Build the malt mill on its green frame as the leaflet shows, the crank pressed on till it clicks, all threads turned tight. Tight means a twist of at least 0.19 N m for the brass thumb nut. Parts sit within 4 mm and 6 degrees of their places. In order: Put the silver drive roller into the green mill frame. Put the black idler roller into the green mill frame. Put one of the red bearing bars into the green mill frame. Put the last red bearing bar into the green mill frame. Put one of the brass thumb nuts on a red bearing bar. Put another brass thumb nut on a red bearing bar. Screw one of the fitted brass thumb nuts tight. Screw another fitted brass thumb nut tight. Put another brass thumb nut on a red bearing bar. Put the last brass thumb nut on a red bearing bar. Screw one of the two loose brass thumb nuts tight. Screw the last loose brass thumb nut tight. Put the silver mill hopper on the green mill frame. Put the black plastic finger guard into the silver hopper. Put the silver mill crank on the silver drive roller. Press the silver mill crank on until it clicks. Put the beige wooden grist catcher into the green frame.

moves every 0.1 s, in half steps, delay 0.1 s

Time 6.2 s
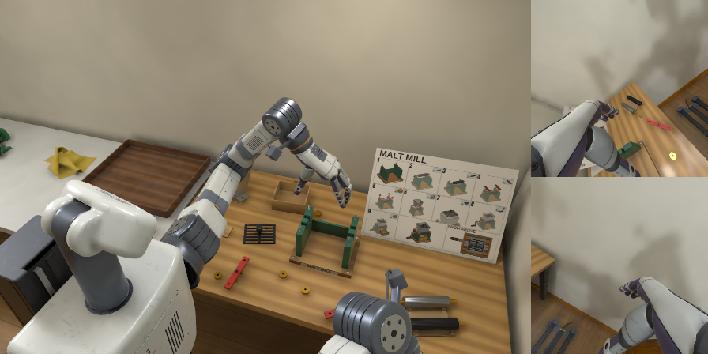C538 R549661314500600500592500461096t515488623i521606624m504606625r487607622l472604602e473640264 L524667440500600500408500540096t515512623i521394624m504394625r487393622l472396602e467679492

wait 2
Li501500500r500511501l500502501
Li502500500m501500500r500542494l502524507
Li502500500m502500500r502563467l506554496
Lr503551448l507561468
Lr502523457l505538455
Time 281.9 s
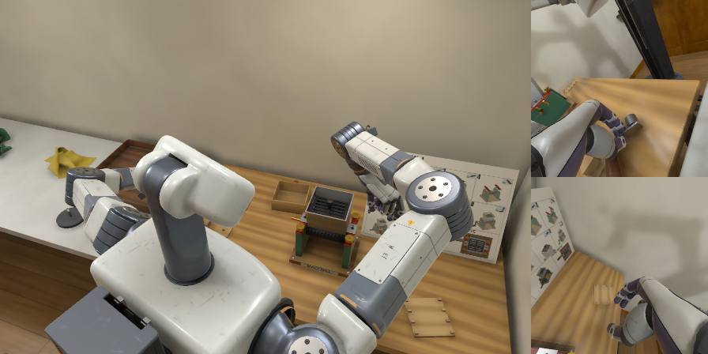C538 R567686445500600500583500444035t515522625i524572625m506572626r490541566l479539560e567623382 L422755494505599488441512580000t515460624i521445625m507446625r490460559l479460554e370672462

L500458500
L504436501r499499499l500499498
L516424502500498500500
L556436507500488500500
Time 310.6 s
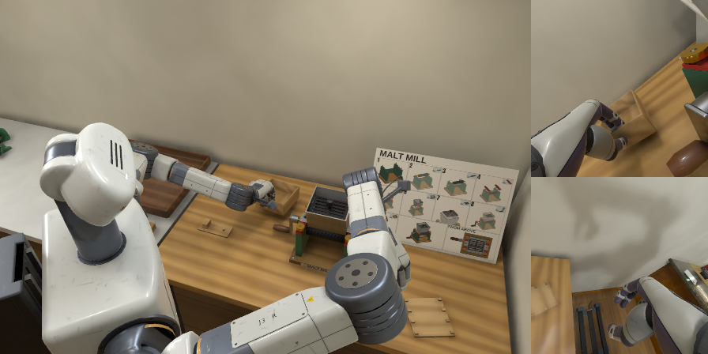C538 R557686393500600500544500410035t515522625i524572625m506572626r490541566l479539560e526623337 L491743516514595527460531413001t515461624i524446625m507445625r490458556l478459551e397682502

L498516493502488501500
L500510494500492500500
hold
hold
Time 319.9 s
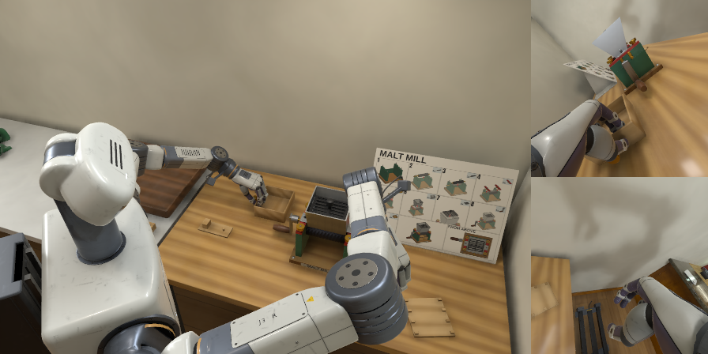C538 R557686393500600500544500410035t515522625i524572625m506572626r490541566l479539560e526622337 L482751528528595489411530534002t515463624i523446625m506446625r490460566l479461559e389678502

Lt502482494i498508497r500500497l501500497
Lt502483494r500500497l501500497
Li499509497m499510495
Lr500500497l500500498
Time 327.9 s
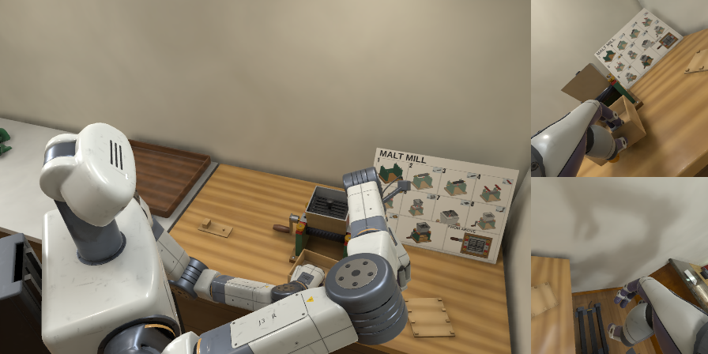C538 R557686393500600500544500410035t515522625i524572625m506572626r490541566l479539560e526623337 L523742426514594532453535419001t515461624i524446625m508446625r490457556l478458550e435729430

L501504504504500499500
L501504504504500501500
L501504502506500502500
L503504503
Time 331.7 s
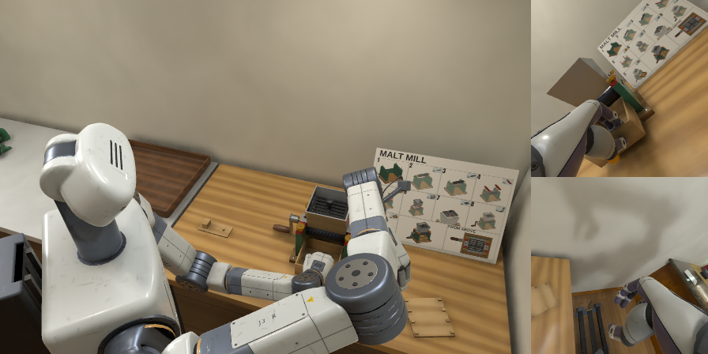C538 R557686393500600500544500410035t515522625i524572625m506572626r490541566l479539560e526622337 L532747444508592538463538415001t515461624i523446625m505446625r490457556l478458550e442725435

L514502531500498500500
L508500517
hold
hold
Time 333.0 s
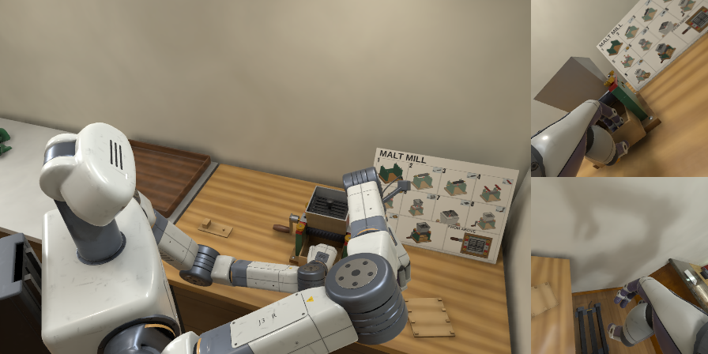C538 R557686393500600500544500410035t515522625i524572625m506572626r490541566l479539560e526623337 L535747449508592538464538415016t515469624i523438625m506438625r490459559l478460554e443725436

Ll501501504
Lr500501505l501501504
L499498502505500497500r500500502
L499496502513500491500r500500502
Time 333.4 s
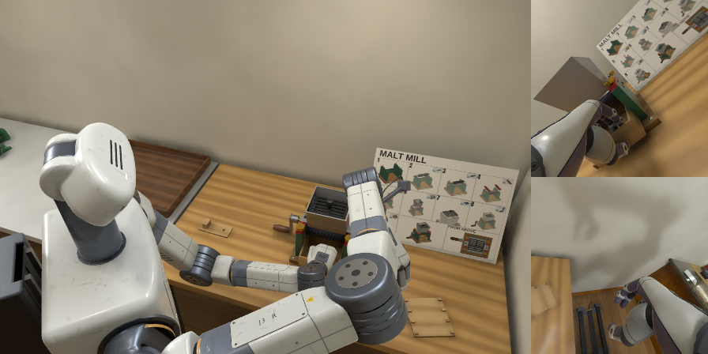C538 R557686393500600500544500410035t515522625i524572625m506572626r490541566l479539560e526623337 L535747450509592539464539415017t515469624i523437625m506438625r490460565l479461559e443725436

L499496502523500484500l500500501
L499494504533502479500
L498492506536502477500
L502492509533500480500
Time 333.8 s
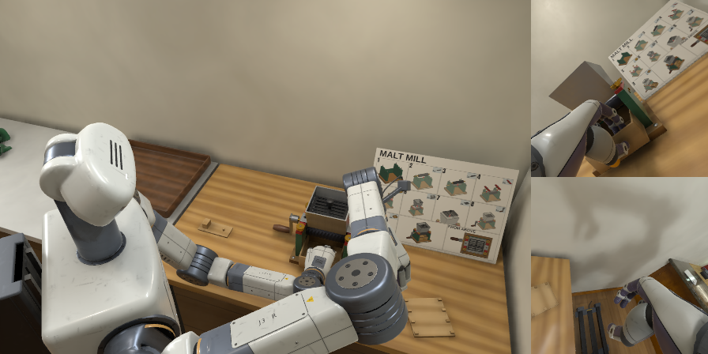C538 R557686393500600500544500410035t515522625i524572625m506572626r490541566l479539560e526623337 L535745451520580557470560426017t515469624i523437625m506438625r490459566l479461559e441726438

L504496514527500485500
L507500519524500488500t500499500
L510500524517500492500
L510500528512500495500
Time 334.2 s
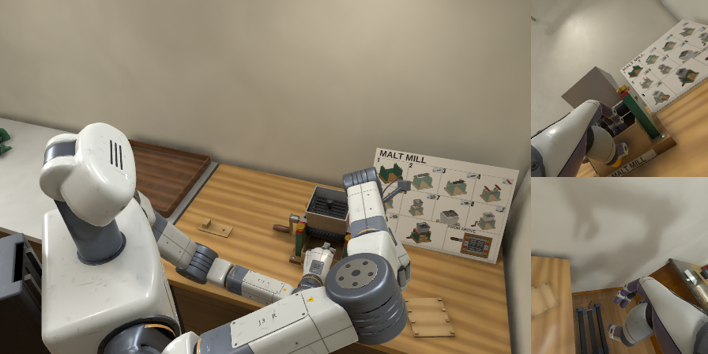C538 R557686393500600500544500410035t515522625i524572625m506572626r490541566l479539560e526623337 L536744455527567570476575438017t515470624i523437625m506438625r490459566l479461559e441725440

L510500528507500498500
L508502523
L506500514t501499500
hold
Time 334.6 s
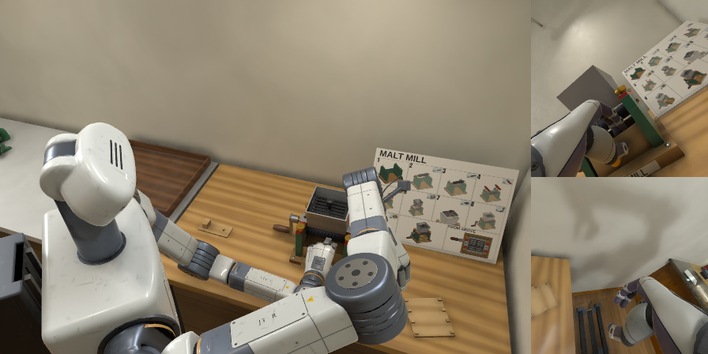C538 R557686393500600500544500410035t515522625i524572625m506572626r490541566l479539560e526623337 L538744460528564572477577440016t515469624i523437625m506438625r490459566l479461559e442724442

hold
hold
L497488495
L494474486
L488464471e499500502
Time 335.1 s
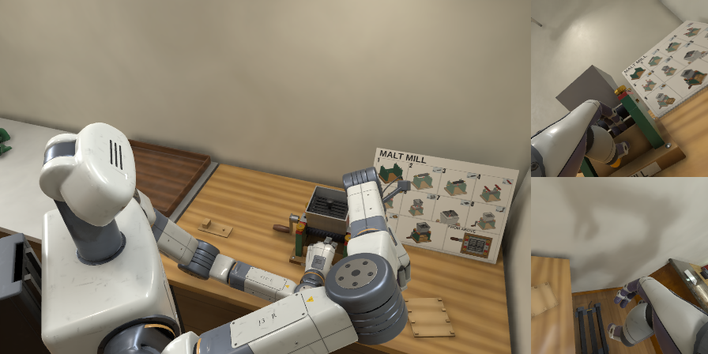C538 R557686393500600500544500410035t515522625i524572625m506572626r490541566l479539560e526623337 L538742459527564571477577440016t515469625i523437625m506438625r490459566l479461559e442724442

L482460461
L470450462t499500500
L454444474498500499500
L427436501496500501500
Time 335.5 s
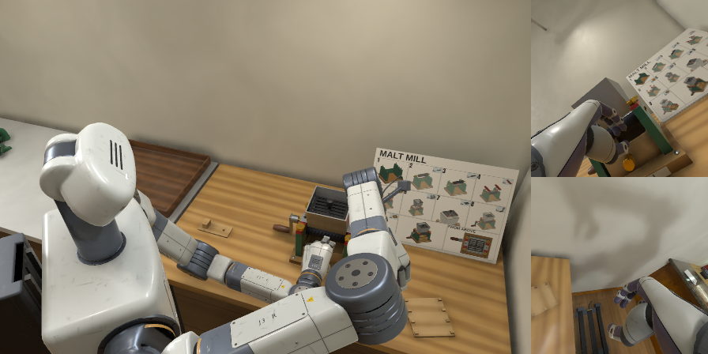C538 R557686392500600500544500410035t515522625i524572625m506572626r490541566l479539560e526623337 L533733452528564571477576440016t515468624i523437625m506438625r490459566l479461559e439725442

L403432526493498504500
L391432543491498503500e414522525
L395438552488498505500e404526499
L409458582486498506500e404522493
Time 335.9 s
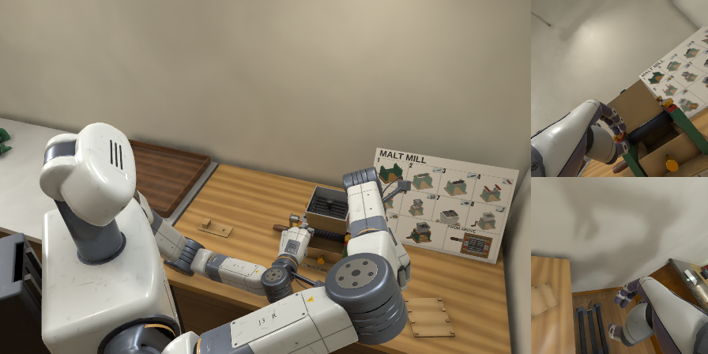C538 R557686393500600500544500410035t515522625i524572625m506572626r490541566l479539560e526623337 L513720457526569567475572435016t515468624i523437625m506438625r490459566l479461559e422730447

L430480609481498509500
L449486629469496512500
L462474635460496515500e496480555
L473460626453496517500e536474556
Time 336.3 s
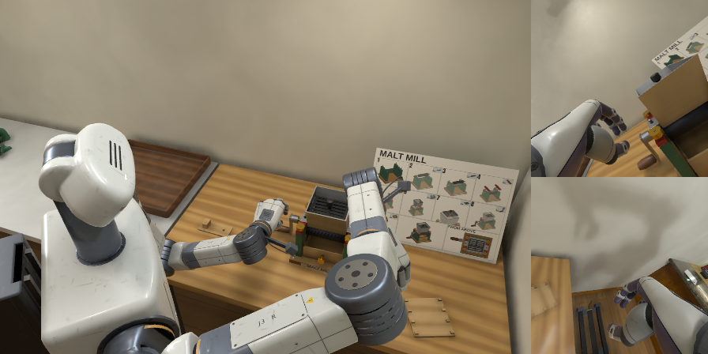C538 R557686393500600500544500410035t515522625i524572625m506572626r490541566l479539560e526623337 L500715479520582553472557423016t515468624i523437625m506438625r490459566l479461559e412729454

L481452613449496518500e563466554
L491462593451496517500e574464545
L501482575456496514500e566464536
L505500560463496512500
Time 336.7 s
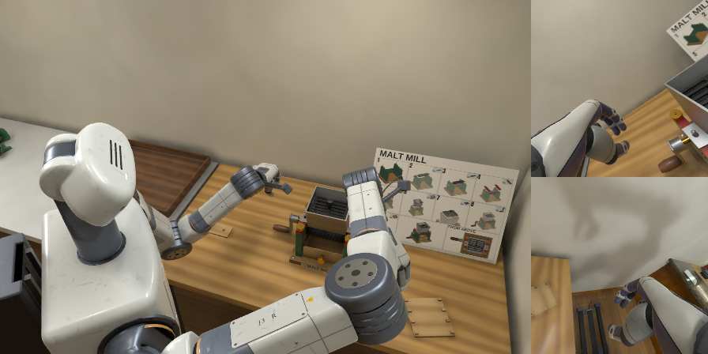C538 R557686393500600500544500410035t515522625i524572625m506572626r490541566l479539560e526623337 L496707500508597522469523408016t515468624i523437625m506438625r490459566l479461559e425722463

L507506546470498510500
L508510529479498506500
L506508521486498504500
L503504509493500502500
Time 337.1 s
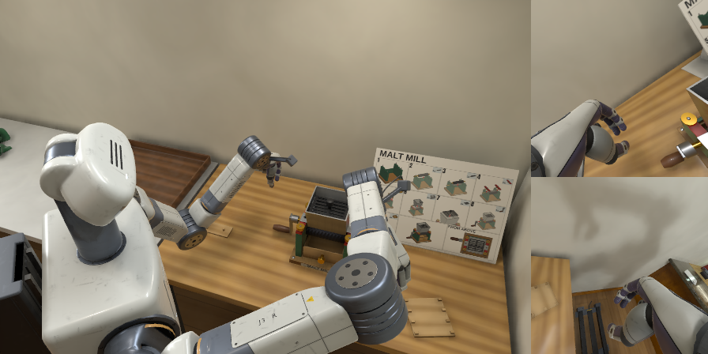C538 R557686393500600500544500410035t515522625i524572625m506572626r490541566l479539560e526623337 L497709508501600502470502405016t515468624i523437625m506438625r490459566l479461559e432718466

hold
hold
Rt500495500i500505500m500505500 Lt500506500i501495500m500494500
Rt500483500i500517500m500517500 Lt500518500i501483500m500482500
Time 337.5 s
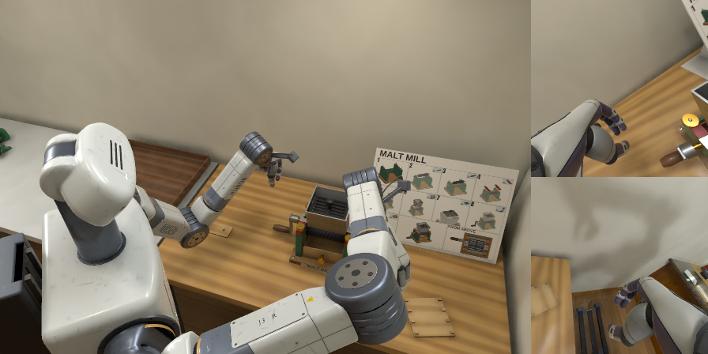C538 R557686393500600500544500410037t515521625i524573625m506573626r490541566l479539560e526623337 L497709508501600500469500405018t515469625i523436625m506436625r490459566l479461559e432718467

Lt500526500i500474500m500474500
Ri500511500
hold
Li500497500
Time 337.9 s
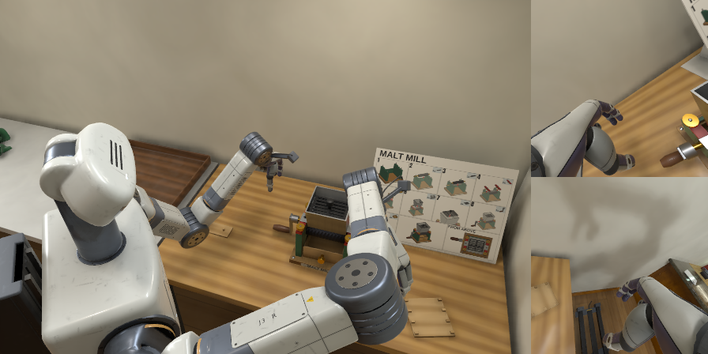C538 R557686393500600500544500410069t515505625i524589626m506589626r490541566l479539560e526623337 L497709508501600500469500405068t515494625i523411625m506411625r490459566l479461559e432718467

Rm500501500
hold
hold
hold
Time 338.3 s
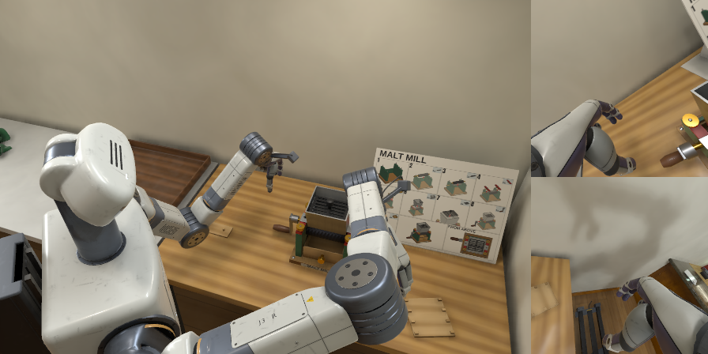C538 R557686393500600500544500410070t515505625i524589626m506589625r490541566l479539560e526623337 L497709508501600500469500405070t515496624i524410626m506411625r490459566l479461559e432718467

hold
hold
hold
hold
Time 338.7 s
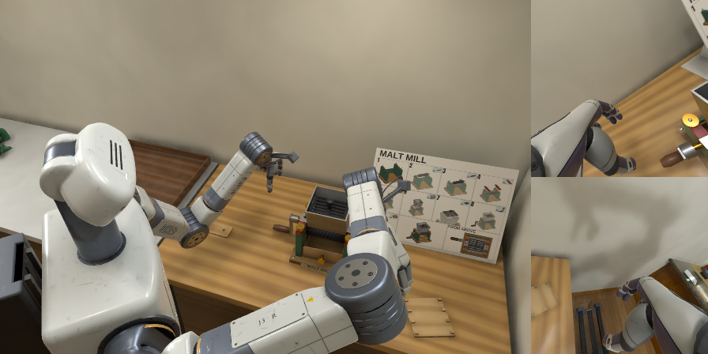C538 R557686393500600500544500410070t515505625i524589626m506589625r490541566l479539560e526623337 L497709508501600500469500405070t515496624i524410626m506411625r490459566l479461559e432718467

done
